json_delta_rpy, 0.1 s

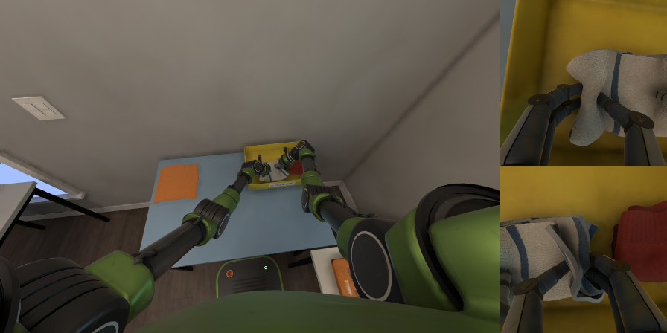R 654 -297 824, 18 0 -98, 0 -100 0, 7, tips 0 -23 144, 12 1 146, -12 1 146. L 642 -150 825, 42 0 -91, 0 -100 0, 14, tips 0 24 145, 12 -9 146, -12 -6 146. Base. Head -8 56. Camera 106 -12 1712, 55 -8 -83, -14 -99 0

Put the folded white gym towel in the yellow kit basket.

{"right": {"position": {"x": 0.4, "y": 0.7, "z": -0.8}, "grip": 0.00}, "left": {"position": {"x": -0.7, "y": -0.1, "z": -1.2}, "grip": 0.00}}
